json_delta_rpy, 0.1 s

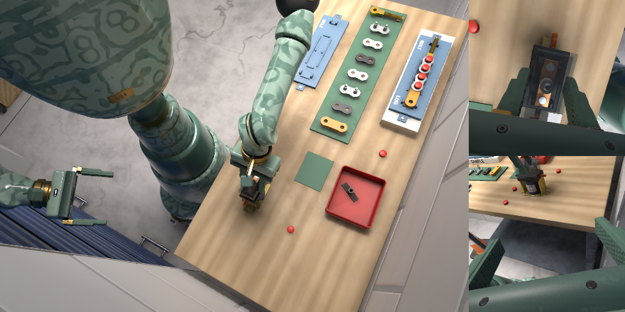R 295 -159 179, 38 82 -42, 90 -43 -2, 110. L 403 190 102, 19 -25 -95, -80 -60 0, 41. Base. Camera 655 156 925, -38 2 -92, 41 90 -15

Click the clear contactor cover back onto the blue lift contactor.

{"left": {"position": {"x": -0.2, "y": 0.0, "z": 2.6}, "grip": 0.28}}
